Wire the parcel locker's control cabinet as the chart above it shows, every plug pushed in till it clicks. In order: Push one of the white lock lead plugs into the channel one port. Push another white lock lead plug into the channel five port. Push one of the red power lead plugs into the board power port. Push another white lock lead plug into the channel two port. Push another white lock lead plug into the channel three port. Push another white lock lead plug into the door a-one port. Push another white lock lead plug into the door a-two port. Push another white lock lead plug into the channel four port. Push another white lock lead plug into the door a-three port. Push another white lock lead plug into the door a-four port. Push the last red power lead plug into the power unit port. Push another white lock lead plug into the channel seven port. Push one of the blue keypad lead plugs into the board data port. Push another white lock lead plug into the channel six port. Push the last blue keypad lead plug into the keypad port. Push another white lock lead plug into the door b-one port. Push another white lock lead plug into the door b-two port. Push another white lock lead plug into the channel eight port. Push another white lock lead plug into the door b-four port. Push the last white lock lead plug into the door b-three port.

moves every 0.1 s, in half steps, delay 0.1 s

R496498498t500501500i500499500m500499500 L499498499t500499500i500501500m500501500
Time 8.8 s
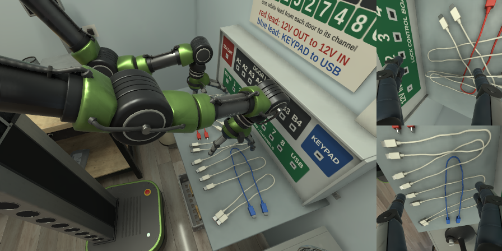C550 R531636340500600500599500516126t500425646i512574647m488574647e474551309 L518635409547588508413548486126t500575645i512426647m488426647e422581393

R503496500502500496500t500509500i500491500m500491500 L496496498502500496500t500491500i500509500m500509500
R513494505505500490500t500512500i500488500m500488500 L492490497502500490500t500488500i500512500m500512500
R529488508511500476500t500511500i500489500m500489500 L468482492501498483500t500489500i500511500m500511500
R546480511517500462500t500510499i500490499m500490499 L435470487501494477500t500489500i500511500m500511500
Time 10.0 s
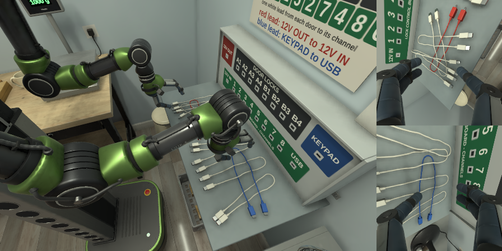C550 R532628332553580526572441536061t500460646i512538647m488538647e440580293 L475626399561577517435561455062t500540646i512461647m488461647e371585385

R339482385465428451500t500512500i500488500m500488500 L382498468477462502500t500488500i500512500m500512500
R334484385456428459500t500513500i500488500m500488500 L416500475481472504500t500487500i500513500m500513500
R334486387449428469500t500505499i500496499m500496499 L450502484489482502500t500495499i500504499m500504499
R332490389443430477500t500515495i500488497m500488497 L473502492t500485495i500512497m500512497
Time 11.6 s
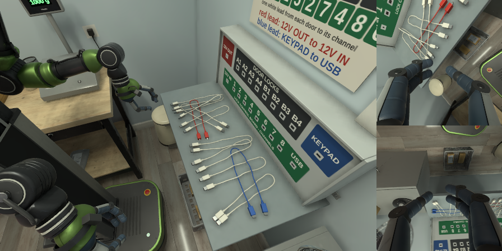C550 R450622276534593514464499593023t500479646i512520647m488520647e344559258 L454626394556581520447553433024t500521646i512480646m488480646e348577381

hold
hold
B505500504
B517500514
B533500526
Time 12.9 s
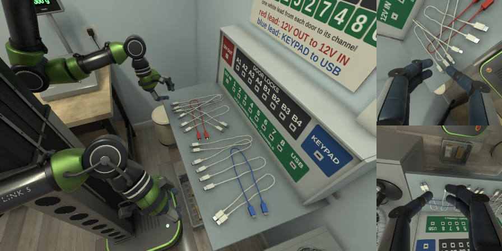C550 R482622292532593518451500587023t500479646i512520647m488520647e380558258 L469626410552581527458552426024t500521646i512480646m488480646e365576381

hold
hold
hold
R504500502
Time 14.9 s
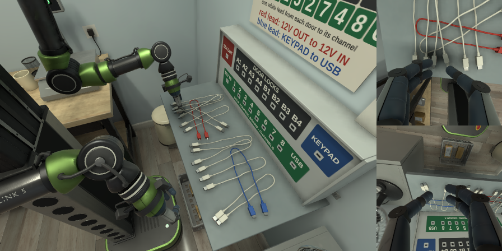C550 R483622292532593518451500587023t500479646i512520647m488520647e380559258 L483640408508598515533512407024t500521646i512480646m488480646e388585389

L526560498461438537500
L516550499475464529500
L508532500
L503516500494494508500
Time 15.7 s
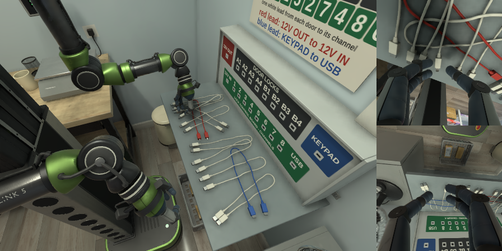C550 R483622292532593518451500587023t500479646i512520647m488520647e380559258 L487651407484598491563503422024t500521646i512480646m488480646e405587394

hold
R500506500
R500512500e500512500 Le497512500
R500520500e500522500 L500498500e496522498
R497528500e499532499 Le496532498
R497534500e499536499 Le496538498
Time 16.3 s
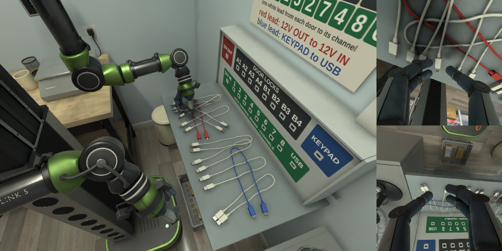C550 R483624292532593518451500587023t500479646i512520647m488520647e380560259 L487651407484598491563503422024t500521646i512480646m488480646e405588394

R497540500e500542500 Le497542500
R500546500e500548500 Le499548499
R500550500e500552500 Le500552500
R500554500e500556500 Le500556500
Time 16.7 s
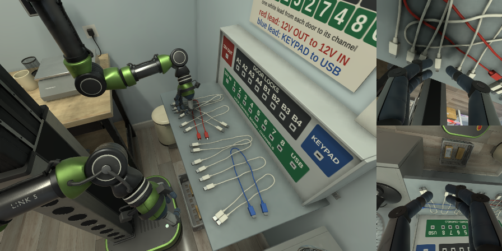C550 R482631292532593518451500587023t500479646i512520647m488520647e380569258 L487651407484598492563503422024t500521646i512480646m488480646e404596394

R500556500e500558500 Le503558500
R500558500e500558500 Le504558502
R500558500e500558500 Le506558503
R499556499e500556500 Le507558502
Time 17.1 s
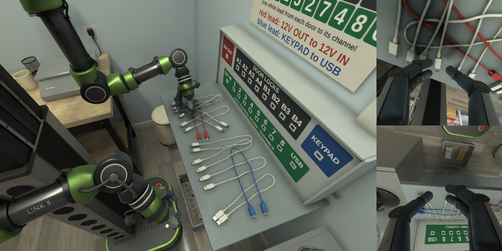C550 R483640292532593518451500587023t500479646i512520647m488520647e380578258 L487651407484598492563503422024t500521646i512480646m488480646e405605394

R499552499e500554500 Le508556503
R497548500e500550500 Le508552503
R499544501e500544500 Le508544503
R499538501e500538500 Le508538503
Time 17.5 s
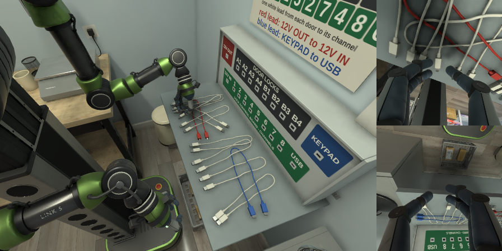C550 R483647292532593518451500587023t500479646i512520647m488520647e380584259 L487651407484598492563503422024t500521646i512480646m488480646e406612394

R500530500e500532500 L499502499e506530503
R500522500e500524500 Le504524502
hold
hold
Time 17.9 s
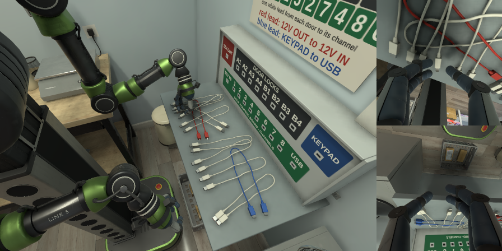C550 R483653292532593518451500587023t500479646i512520647m488520647e380590258 L487651407484598492563503422024t500521646i512480646m488480646e407618395

hold
hold
L494512503500498500500
L490522504501498499500t500495498i500504499m500504499
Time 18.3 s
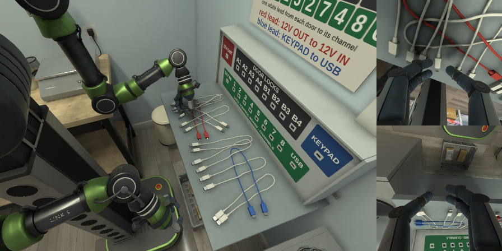C550 R483653292532593518451500587023t500479646i512520647m488520647e380590258 L487651407484598492563503422024t500521646i512480646m488480646e407618395

L489536502t500498500i500502500m500502500
L493542501t500494498i500504499m500504499
L497538500t500489496i500508497m500508497
L499530501t500498500i500502500m500502500
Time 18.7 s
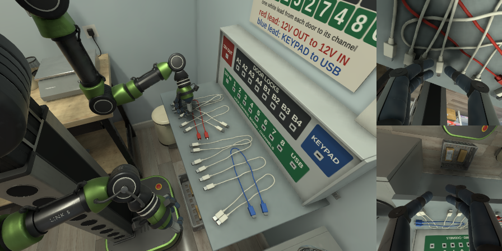C550 R483653292532593518451500587023t500479646i512520647m488520647e380590259 L485657407484598492563504423013t500515644i512485645m488484645e405618394

Lt500504502i500497502m500498501
Lt500507503
Li500496502m500498501
Li500495502
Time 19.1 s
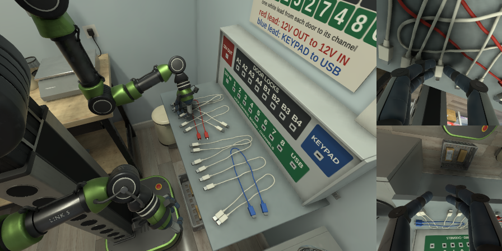C550 R482653292532593518451500587023t500479646i512520647m488520647e380590259 L485658407485599492563504423015t500516645i512485645m488483646e404618393

Lt500505501
Lt500505502i500494503
Lt500499501i500500502m500504500
Lt500497501i500502501m500505500
L497506500t500496501i500503501m500505500
L497506500t500495500i500504500m500505500
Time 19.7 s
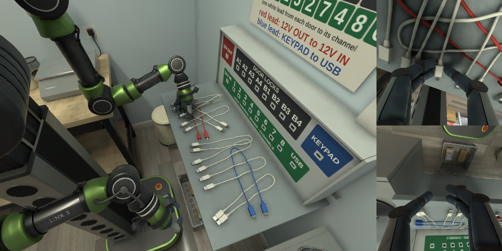C550 R482653292532593518451500587023t500479646i512520647m488520647e380590259 L486658407485599492563504423015t500517646i512485646m488485647e404618393

Lt500499500i500505500m500505500
L499506499t500498500i500501500m500501500
L499504499t500492497i500505499m500505498
L499494501500500497500t500485493i500509496m500510495
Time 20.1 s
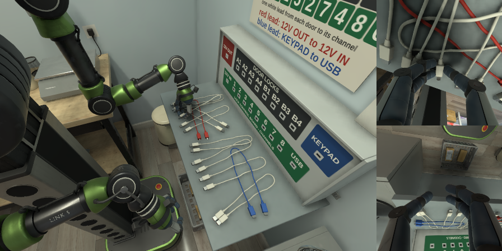C550 R482653292532593518451500587023t500479646i512520647m488520647e380590259 L485658407485599492563504423011t500515646i512487647m488487647e404618393

L503480506503500492500t500481491i500513494m500514493
L509464519508508479500t500483492m500514494
L519452532515520464500t500489496i500509497m500510496
L528454542526542448500i500509497
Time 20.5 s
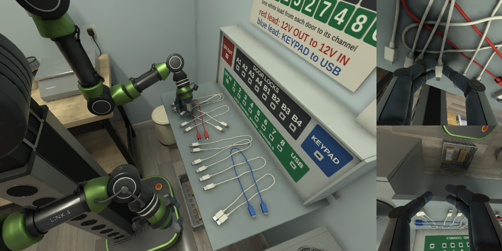C550 R483653292532593518451500587023t500479646i512520647m488520647e380590259 L487654409494600496561501421008t500513645i512487646m488487647e403618393

L533460546536560436500
L534470545543574429500
L535478544548582425500
L537484539552586424500
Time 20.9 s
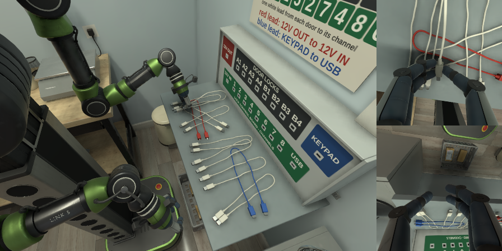C550 R483653292532593518451500587023t500479646i512520647m488520647e380590259 L492649416526596510535501406009t500513645i512487646m488487647e398618390

L540486537553588422500
L541490532556588422500
L542492530558586424500
L543494525559586423500
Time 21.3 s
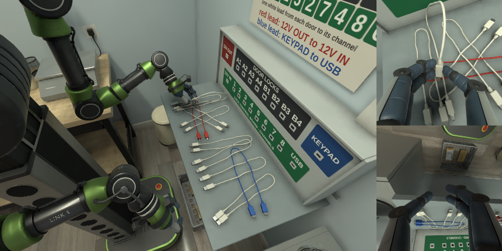C550 R482653292532593518451500587023t500479646i512520647m488520647e380590259 L500647422568573512493523403009t500513645i512487646m488487647e393617386

L543496523560584421500
L545498521562584423500
L548498518562582423500
L549498517563582424500t500488495i500510496
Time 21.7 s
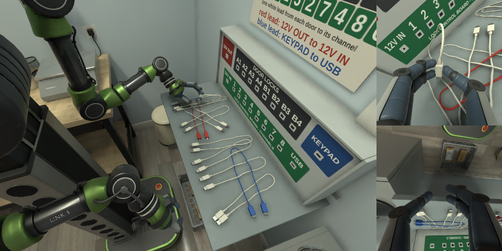C550 R483653292532593518451500587023t500479646i512520647m488520647e380590259 L508645426594532489469564430009t500513645i512487646m488487647e398617387

L552498514562582423500t500487494i500512495m500512495
L553496510562584423500t500485493i500513494m500513494
L558496509560584424500t500484493m500514494
L566494506559586425500
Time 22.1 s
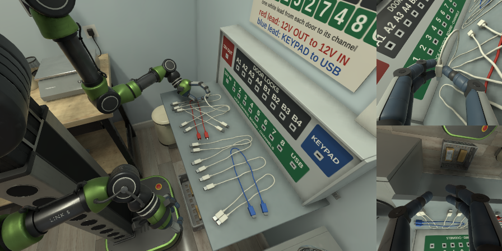C550 R483653292532593518451500587023t500479646i512520647m488520647e380590259 L516644427590505457477590464008t500513645i512487646m488488646e407618395

L576492505553584428500i500513495
L590490506540576440500
L595488507527564458500
L583486507512544478500
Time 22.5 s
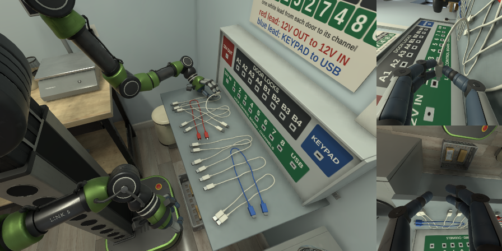C550 R483653292532593518451500587023t500479646i512520647m488520647e380590259 L528643427562492422505600494008t500513645i512487646m488488646e426614413

L563488506504526493500
L535492502500510500500
Lt500487494i500511495m500512495
R496500498 Lt500490496i500510496m500510496
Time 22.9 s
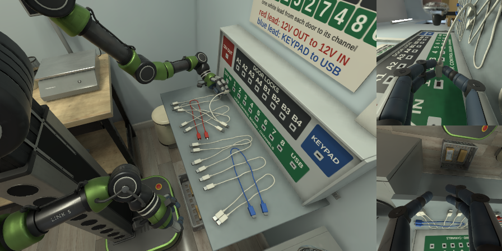C550 R483653292532593518451500587023t500479646i512520647m488520647e380590258 L538642428549491413510599495008t500513645i512487646m488488646e444604425

L500498500
Li500509497
hold
L500500500500502500500
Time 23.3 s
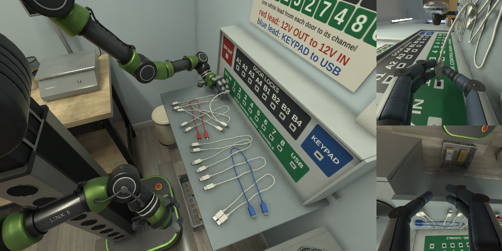C550 R483653292532593518451500587023t500479646i512520647m488520647e380590258 L538641428549491413509599495009t500513645i512487646m488488646e444604425

L510500505501506501500
L518500510503508503500
L521498511503508503500
L518498508
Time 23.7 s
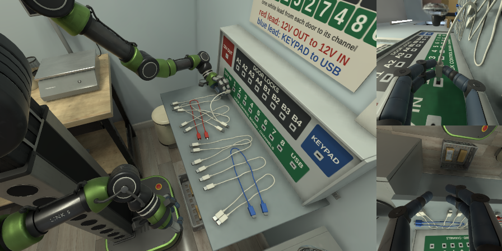C550 R483653292532593518451500587023t500479646i512520647m488520647e380590258 L540642429547492412508600496009t500513645i512487646m488488646e447602427

L513498505
L511498503
L511498503
L514498503t500489496i500510496m500511496
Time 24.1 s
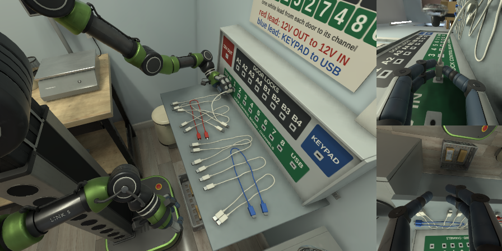C550 R482653292532593518451500587023t500479646i512520647m488520647e380590258 L542642430545493411508600496009t500513645i512487646m488487646e452597430

Lt500487495i500512495m500512495
Lt500485494i500513495m500513495
Lt500484493m500514494
Lt500485493
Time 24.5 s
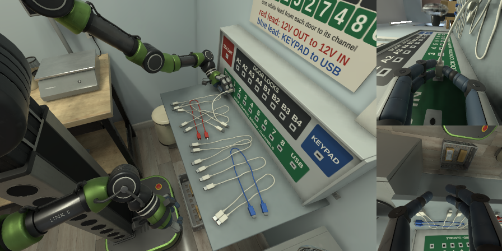C550 R482653292532593518451500587023t500479646i512520647m488520647e380590258 L543642430545493411507600496008t500513645i512487646m488487646e454596431

Li500513494
hold
Lt500482492i500516493m500517493
Lt500474485i500523489m500524488
L507498502t500473485
L513498502t500473484i500524488m500525487
L521498505t500473485
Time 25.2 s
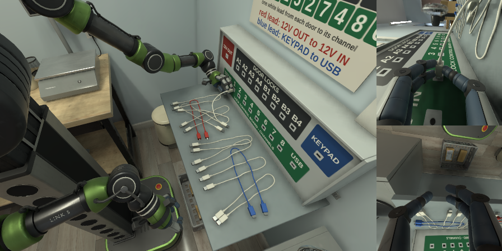C550 R482653292532593518451500587023t500479646i512520647m488520647e380590258 L543642430545493411507600496007t500512644i512487646m488488646e454596431

L527498508
L531498509
L528498507t500472483i500523489m500524488
L525498506
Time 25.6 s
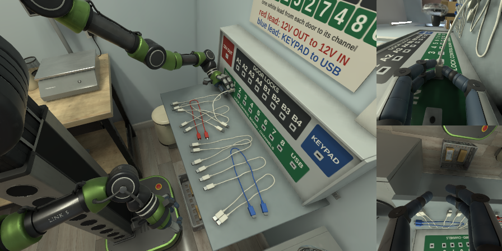C550 R482653292532593518451500587023t500479646i512520647m488520647e380590258 L544642431544492411508600495007t500512644i512487646m488487646e457592434

L514498503
L506498500
L503498500
hold
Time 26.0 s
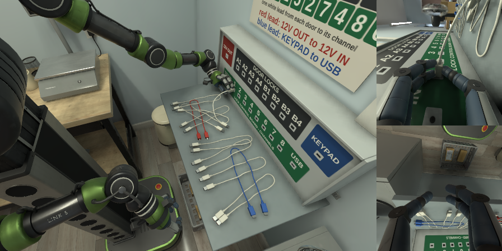C550 R482653292532593518451500587023t500479646i512520647m488520647e380590258 L544642431545493411508600496007t500512644i512487646m488487646e456593433

L504498499
hold
hold
hold
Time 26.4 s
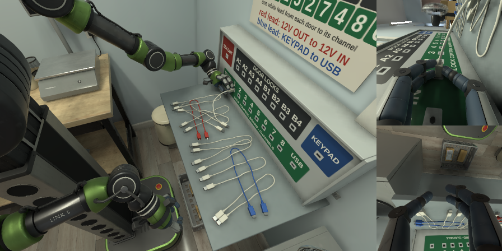C550 R482653292532593518451500587023t500479646i512520647m488520647e380590258 L544642431545493411508600496007t500512644i512487646m488487646e455594433

L504498499t500479489i500518493m500518492
L500498500501498499500t500492497i500506498m500507498
L496498507503496497500t500501500i500499500m500499500
L487498515504494493500t500502500i500498500m500498500
L466498532502494496500t500503500i500497500m500497500
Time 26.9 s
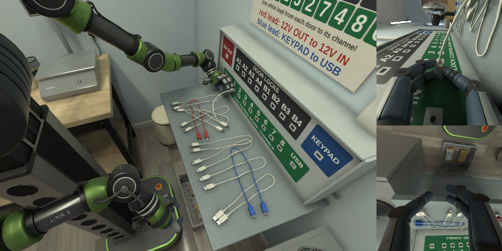C550 R483653292532593518451500587023t500479646i512520647m488520647e380590258 L544642431546493412509600497012t500514645i512485646m488486647e454596432

L442496543496496501500t500503500i500497500m500496500
L415488544485502514500t500505500i500496500m500495500
L401482535478508521500
L403476520487508512500t500504501
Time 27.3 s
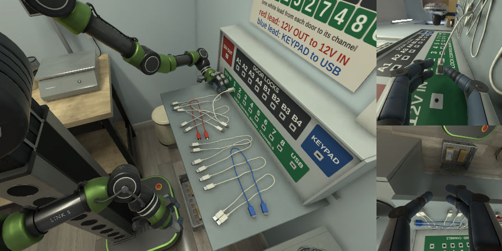C550 R483653292532593518451500587023t500479646i512520647m488520647e380590258 L535641437547492412506600494019t500518645i512482646m488482647e449599432

L412476506501504499500
L434478497510502490500
L452482493513500488500
L472488493
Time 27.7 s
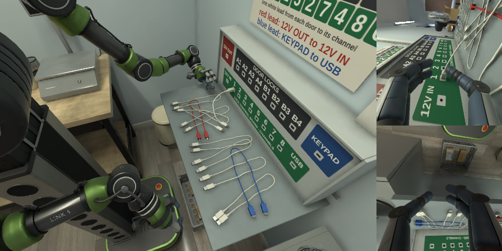C550 R483653292532593518451500587023t500479646i512520647m488520647e380590258 L522638439546492411505600493023t500521646i512481647m488480647e439605429

hold
hold
hold
L499498499
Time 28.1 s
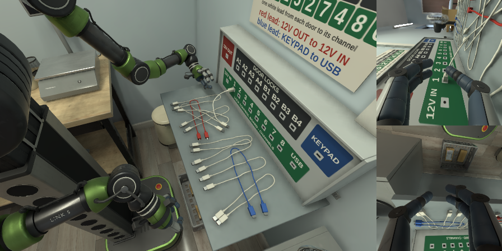C550 R483653292532593518451500587023t500479646i512520647m488520647e380590258 L520637439546493411508600496023t500521646i512480647m488480647e436607427

hold
hold
hold
L497498497
L497496497
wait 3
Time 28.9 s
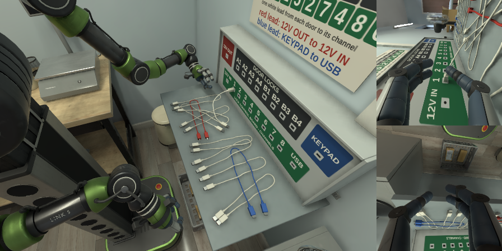C550 R483653292532593518451500587023t500479646i512520647m488520647e380590258 L520637438545493411508600496023t500521646i512480647m488480647e436607426

hold
R499492499e499494501 L499492499e499494499
R499480499e499480501 L499478499e499482499
R499462499e499464501 L499462499e499466499
R499446499e500452500 L499444499e497454497
R499434499e500446500 L499434499e497448497
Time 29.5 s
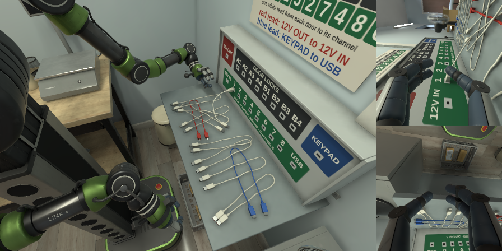C550 R483651292532593518451500587023t500479646i512520647m488520647e380588258 L520634438546493411508600496023t500521646i512480647m488480647e436605426

R499434499e500444500 L499434499e497446497
R499438499e500444500 L499438499e499446499
R499446499e500444500 L499444499e499446499
R499448499e500444500 L499446499e499446499
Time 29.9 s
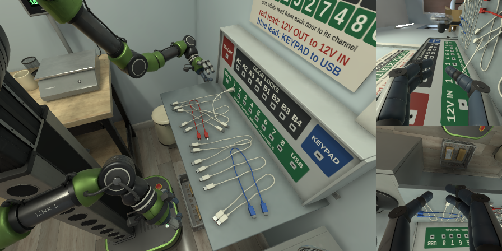C550 R483641292532593518451500587023t500479646i512520647m488520647e380579258 L520624438546493411508600496023t500521646i512480647m488480647e435597426

R499448499e500444500 L499446499e499446499
R499446499e500444500 L499446499e499446499
R499444499e500444500 L499444499e499446499
R499444499e500444500 L497442500e499446499
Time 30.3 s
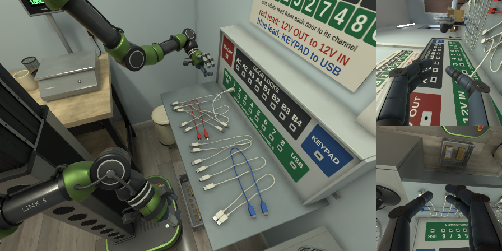C550 R483632292532593518451500587023t500479646i512520647m488520647e380569258 L520615438546493411508600496023t500521646i512480647m488480647e435586426

R499444499e500444500 L497444500e499446499
R499450499e500446500 L499448499e500444500
R499460499e501448501 L499460499e501446501
Re501464501 L499474499e500462500
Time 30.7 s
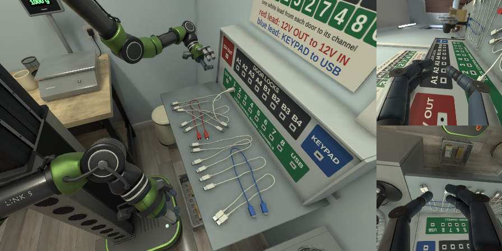C550 R483624292532593518451500587023t500479646i512520647m488520647e380562258 L520607438546493411508600496023t500521646i512480647m488480647e435580426

hold
hold
hold
hold
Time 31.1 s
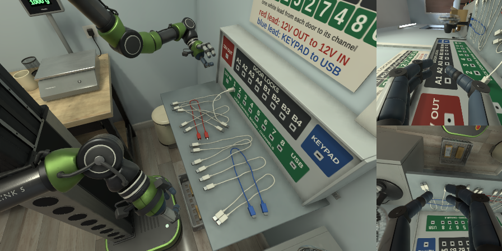C550 R483621292532593518451500587023t500479646i512520647m488520647e380558259 L520604439546493411508600496023t500521646i512480647m488480647e436575426

L485498492501494501500
L471502486501486507500
L450510476494466522500
L436518470486446541500
L426526465474428560500
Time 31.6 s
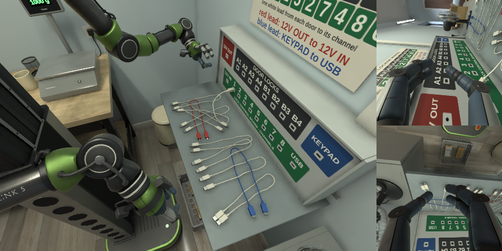C550 R483621292532593518451500587023t500479646i512520647m488520647e380558259 L516605437555495416502600496023t500521646i512480647m488480647e426581417

L426530462464416572500
L429534462455410581500
L433536464451408585500
L437540468449408586500
